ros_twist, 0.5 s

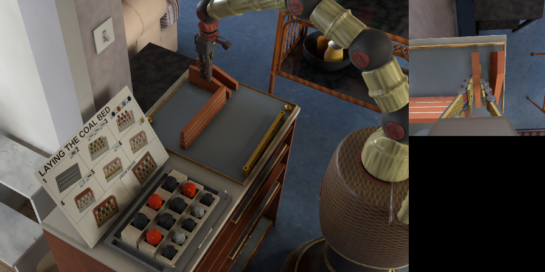R 698 -318 87, 0 1 -100, -25 -97 0, 15. Base. Camera 297 1135 1369, 18 -65 -73, -96 -28 1

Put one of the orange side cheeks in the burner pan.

twist: {linear: {x: -0.003, y: 0.019, z: 0.165}, angular: {x: -0.01, y: 0.00, z: 0.00}}
gripper: {position: 0.000}
cmd_vel: {linear: {x: 0.000, y: 0.000}, angular: {z: 0.000}}
